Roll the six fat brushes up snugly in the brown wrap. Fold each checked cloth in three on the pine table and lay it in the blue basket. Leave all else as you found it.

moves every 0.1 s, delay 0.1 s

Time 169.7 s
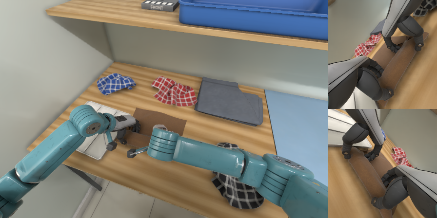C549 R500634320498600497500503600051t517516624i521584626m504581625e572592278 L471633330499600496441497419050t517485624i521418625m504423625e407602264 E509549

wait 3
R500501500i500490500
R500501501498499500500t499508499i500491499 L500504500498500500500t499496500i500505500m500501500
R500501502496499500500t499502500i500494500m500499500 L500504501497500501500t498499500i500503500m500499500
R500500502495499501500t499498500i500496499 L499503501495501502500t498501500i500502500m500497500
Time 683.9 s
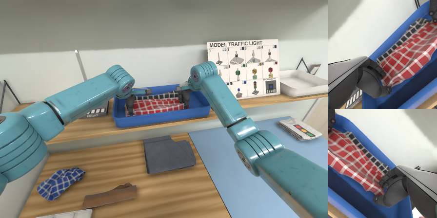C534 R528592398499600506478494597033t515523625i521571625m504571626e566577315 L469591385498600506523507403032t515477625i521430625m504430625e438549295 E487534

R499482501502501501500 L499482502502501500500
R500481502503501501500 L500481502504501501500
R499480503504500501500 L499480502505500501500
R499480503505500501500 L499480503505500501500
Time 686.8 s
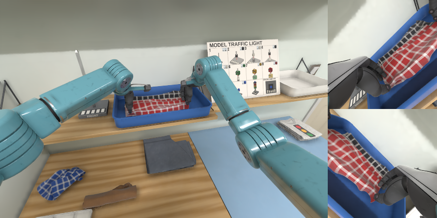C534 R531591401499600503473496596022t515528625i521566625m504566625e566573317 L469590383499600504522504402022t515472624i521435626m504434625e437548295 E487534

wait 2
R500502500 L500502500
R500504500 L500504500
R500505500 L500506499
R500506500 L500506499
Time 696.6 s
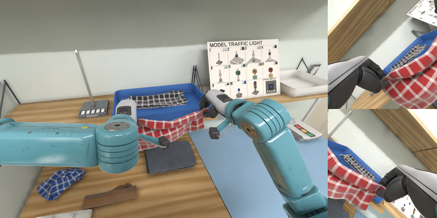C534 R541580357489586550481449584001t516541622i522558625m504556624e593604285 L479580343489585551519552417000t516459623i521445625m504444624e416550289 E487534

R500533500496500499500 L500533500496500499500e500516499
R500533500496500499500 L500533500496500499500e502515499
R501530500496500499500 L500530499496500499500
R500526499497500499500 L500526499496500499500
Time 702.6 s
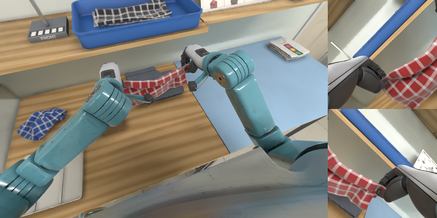C557 R549593353493590543486457589001t516541622i522558625m504556624e592606267 L487593343493590543514544411000t516459623i521445625m504444624e433594276 E491557

E546503
hold
hold
hold
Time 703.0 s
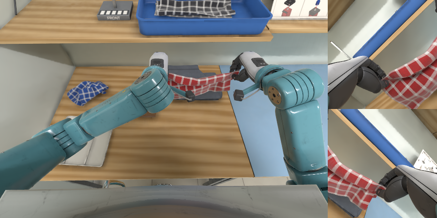C557 R568593345500590543500457590001t516541622i522558625m504556624e596606253 L504593345500590544500544410000t516459623i521445625m504444624e440594287 E500557

hold
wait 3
R500500501 L499500501
R499500502 B499499500
R498500503 L499500502 B498499500
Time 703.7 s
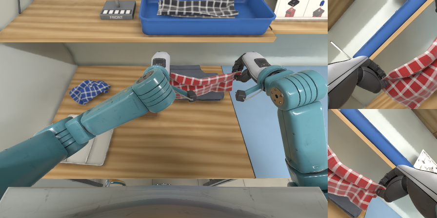C557 R568593345500590543500457590001t516541622i522558625m504556624e596606253 L504593345500590544500544410000t516459623i521445625m504444624e440594287 E500557

R499500503 L499500503 B497498500
R498500503 L497500504 B496498500
R497500505 L497500505 B495497500
R497500506 L497499506 B494497500
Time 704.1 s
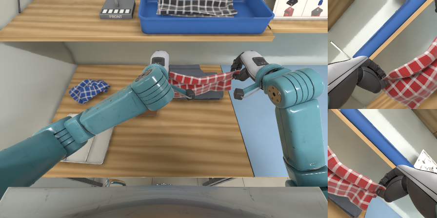C557 R567593347500590543500457590001t516541622i522558625m504556624e595606255 L503593347500590544499544410000t516459623i521445625m504444624e440593288 E500557

R497500507 L497499507 B493497500
R496500507 L496500507 B493496500
R495500508 L495501508 B492495500
R495500509 L495500509 B492495500
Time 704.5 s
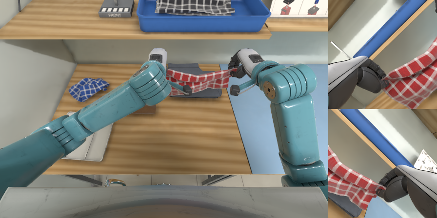C557 R565593350500590543500457590001t516541622i522558625m504556624e594605258 L502593350500590543500543410000t516459623i521445625m504444624e438593288 E500557

R495500509 L495500510 B491495500
R494499510 L494500511 B490495500
R494499511 L494500511 B489494500
R494500512 L494500511 B489494500
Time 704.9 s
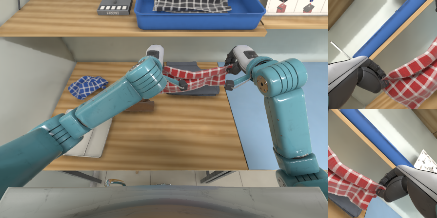C557 R563593354500590543500457590001t516541622i522558625m504556624e591605262 L499593354500590543500543410000t516459623i521445625m504444624e437592289 E500557

R494500512 L493500512 B488494500
R493500513 L493499513 B488493500
R492500513 L492499513 B487493500
R493500514 L493500514 B487493500
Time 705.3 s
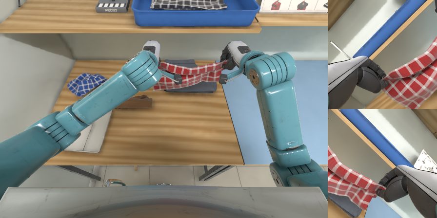C557 R559593361500590543500457590001t516541622i522558625m504556624e588604267 L496593361500590543500543410000t516459623i521445625m504444624e434590290 E500557

R492500514 L492500514 B487492500
R492500514 L492500514 B486492500
R492500514 L493500515501500500500e494494504 B486492500
R492499514 L492500514 B486492500
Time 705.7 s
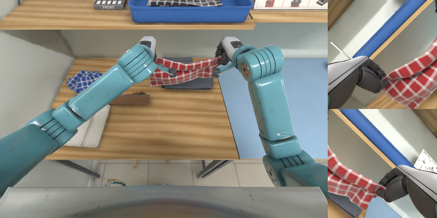C557 R556593366500590543500457590001t516541622i522558625m504556624e585603271 L493593366500590544500544410000t516459623i521445625m504444624e433589291 E500557

R491500515 L491500515 B486492500
R492500516 L491500516 B485492500
R492499515 L492500515 B485492500
R492499515 L492500514 B485492500
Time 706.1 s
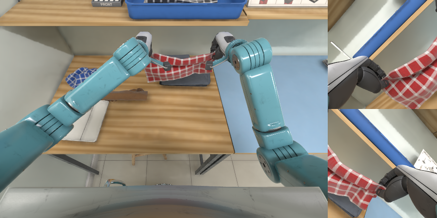C557 R552593373500590543500457590001t516541622i522558625m504556624e580601277 L489593373500590544500544410000t516459623i521445625m504444624e431587293 E500557

R492500515 L491500515 B486492500
R491501515 L491500516 B486492500
R491500515 L492500516 B486492500
R492499515 L492500515 B486492500
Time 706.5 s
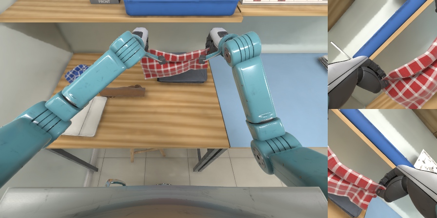C557 R549593380500590543500457590001t516541622i522558625m504556624e577598282 L485593380500590544500544410000t516459623i521445625m504444624e430585295 E500557

R492499514 L492499514 B486493500
R492500514 L492500514 B486493500
R492500514 L492500514 B487493500
R493500513 L493500513 B487493500
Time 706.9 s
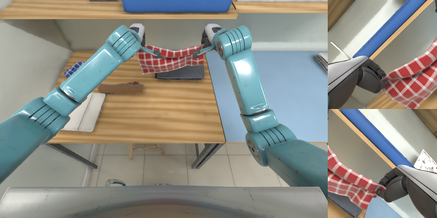C557 R545593386500590543500457590001t516541622i522558625m504556624e573595286 L482593386500590544500544410000t516459623i521445625m504444624e430583296 E500557

R494500513 L494500513 B488493500
R494499512 L493500512 B488493500
R493500512 L493500512 B488494500
R494500511 L494500511 B489494500
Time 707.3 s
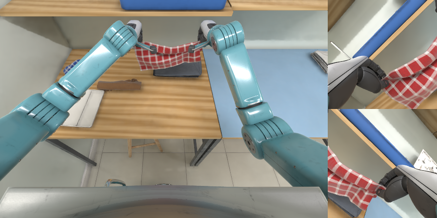C557 R543593391500590543500457590001t516541622i522558625m504556624e571592289 L479593391500590544500544410000t516459623i521445625m504444624e430581297 E500557

R494500510 L494499510 B490494500
R494500510 L495500510 B491495500
R495500510 L495500510 B491495500
R495500509 L495500509 B492495500
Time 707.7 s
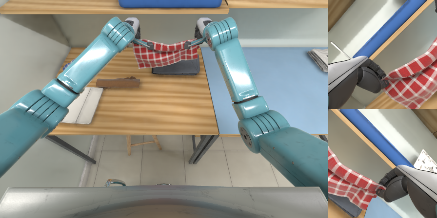C557 R540593395500590543500457590001t516541622i522558625m504556624e568590292 L477593396500590544500544410000t516459623i521445625m504444624e431579298 E500557

R496500507 L496500507e499494504 B493496500
R496500506 L497500507 B494497500
R496500506 L496500506 B494497500
R497500505 L497500505 B495497500
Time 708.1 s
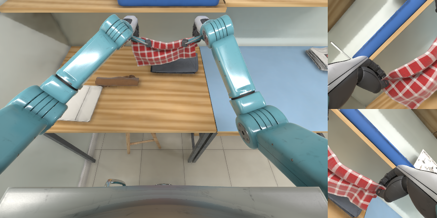C557 R539593398500590543500457590001t516541622i522558625m504556624e566587294 L475593398500590544500544410000t516459623i521445625m504444624e431577299 E500557

R499500504 L498500504 B496498500
R499500504 L499500504 B497498500
R498500503 L498500503 B497499500
B498499500
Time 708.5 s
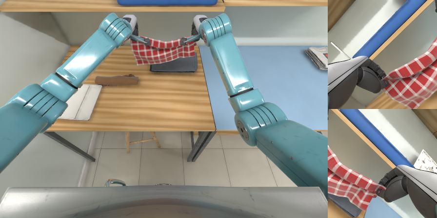C557 R538593399500590543500457590001t516541622i522558625m504556624e565586294 L475593400500590544500544410000t516459623i521445625m504444624e431576299 E500557

R499499500 L499500500
hold
R500501501
hold
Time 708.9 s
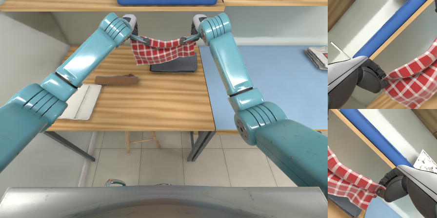C557 R538593400500590543500457590001t516541622i522558625m504556624e565586294 L475593400500590544500544410000t516459623i521445625m504444624e431576299 E500557

hold
hold
hold
hold
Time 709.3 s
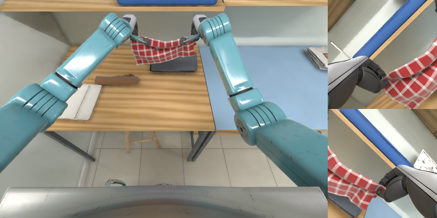C557 R538593400500590543500457590001t516541622i522558625m504556624e565586294 L475593400500590544500544410000t516459623i521445625m504444624e431576300 E500557

hold
hold
R500503499 L500503499
R500506497e507502498 L500506497
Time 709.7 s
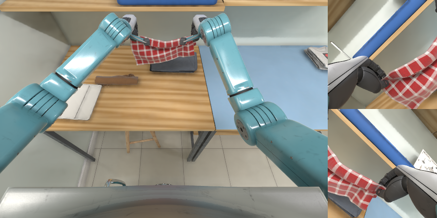C557 R538593399500590543500457590001t516541622i522558625m504556624e565586294 L475594400500590544500544410000t516459623i521445625m504444624e431577299 E500557

R501511494e512504497 L500511494499500500500
R502515491499500500500e515505495 L501515491
R501519490e515506494 L501519489499500500500
R501521489499500500500e516506493 L500520489499500500500
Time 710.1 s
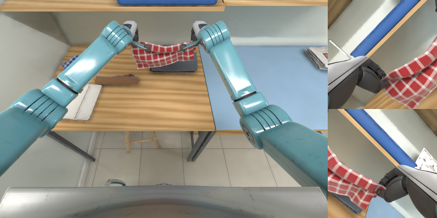C557 R538600396500590543500457590001t516541622i522558625m504556624e571589292 L475600396500590543500543410000t516459623i521445625m504444624e430580297 E500557

R501521488498500500500e516506493 L500522489498500500500
R501522488e515505493 L501521488
R501522489499499500500 L501522488498500500500
R501521489499499500500 L501521488
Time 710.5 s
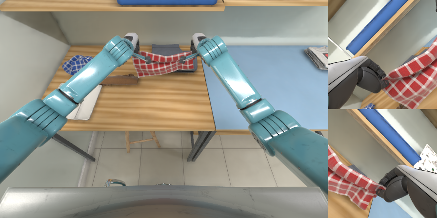C557 R539609391500591541500459591001t516541622i522558625m504556624e577591289 L475609391500591541500541409000t516459623i521445625m504444624e428585293 E500557

R501522488 L501521488499500500500
R501522488498500500500 L500522488498500500500
R500521489498500500500 L500522488
R500521489497500500500 L500521489497500500500
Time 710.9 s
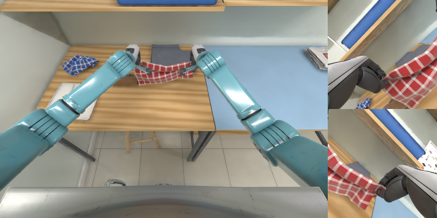C557 R539619386500592538500462592001t516541622i522558625m504556624e578596284 L475619385500592539500539408000t516459623i521445625m504444624e428590289 E500557

R500521488496500500500 L500521488496500500500
R501521488495500500500 L500521488495500500500
R501521487494500500500 L501520487494500500500
R500519486494500500500 L500519486494500500500
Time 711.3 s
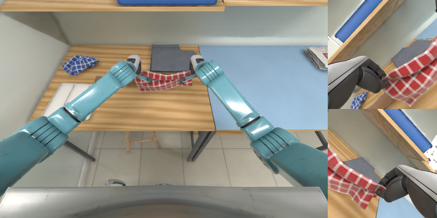C557 R539628380500595531500469595001t516541622i522558625m504556624e578598280 L475628380500595531500531405000t516459623i521445625m504444624e427593286 E500557

R500518485495500500500 L500518485495500500500e496504494
R500517483496500500500 L500517484495500500500e495504494
R500516482496500500500 L500517483495500500500e496506492
R500516482495500500500 L500516482496500500500e496507491
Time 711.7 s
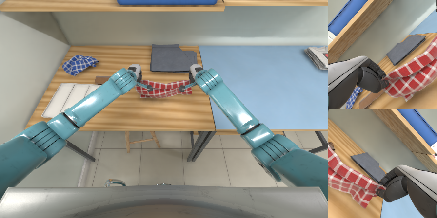C557 R539635373500597526500474597001t516541622i522558625m504556624e580601276 L475635373500597525500525403000t516459623i521445625m504444624e426595283 E500557

R500515482496500500500 L500515482496500500500e496506490
R500515482496500500500 L500516481496500500500e496506490
R500515481496500500500 L500515481496500500500e496506490
R500515481496500500500 L500515481496500500500e496506490
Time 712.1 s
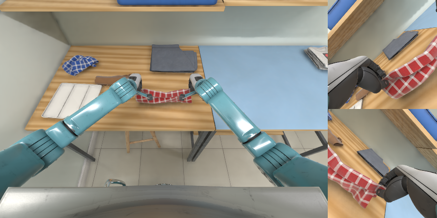C557 R539642364500598519500481598001t516541622i522558625m504556624e581604271 L475642364500598519500519402000t516459623i521445625m504444624e424597278 E500557

R500515481496500500500 L500515481496500500500t501486495e497505491
R500515481496500500500 L500515481496500500500
R500515481496500500500e506503490 L500515481496500500500m500503499
R500515481496500500500 L500515481496500500500i499512496
